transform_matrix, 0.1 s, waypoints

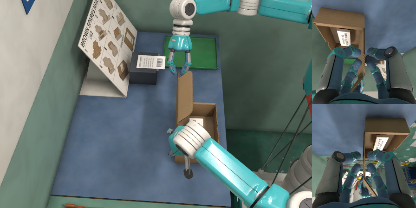R 587 -124 973, 1 53 -85, -73 58 36, 21, tips 0 -18 123, 18 0 122, 0 17 123, -18 0 122. L 573 170 968, 10 -52 -85, 59 72 -37, 20, tips 0 18 122, 16 0 121, 0 -15 121, -16 0 121. Base. Camera 603 736 1821, 5 -64 -77, -100 -7 0
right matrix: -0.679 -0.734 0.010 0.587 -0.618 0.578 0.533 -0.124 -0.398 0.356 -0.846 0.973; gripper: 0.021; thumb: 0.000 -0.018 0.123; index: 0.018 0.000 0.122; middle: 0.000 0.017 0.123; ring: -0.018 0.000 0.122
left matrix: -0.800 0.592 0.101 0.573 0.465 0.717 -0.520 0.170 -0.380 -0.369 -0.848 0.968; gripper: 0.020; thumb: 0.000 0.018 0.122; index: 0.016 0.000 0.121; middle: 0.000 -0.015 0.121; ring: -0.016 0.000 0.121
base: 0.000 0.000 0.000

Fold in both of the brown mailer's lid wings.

right matrix: -0.679 -0.734 0.009 0.587 -0.618 0.578 0.533 -0.119 -0.396 0.356 -0.846 0.965; gripper: 0.020; thumb: 0.000 -0.017 0.122; index: 0.016 0.000 0.122; middle: 0.000 0.015 0.122; ring: -0.017 0.000 0.121
left matrix: -0.800 0.591 0.103 0.574 0.464 0.717 -0.520 0.166 -0.381 -0.368 -0.848 0.962; gripper: 0.001; thumb: 0.000 0.008 0.117; index: 0.003 0.000 0.114; middle: 0.000 -0.002 0.114; ring: -0.002 0.000 0.114
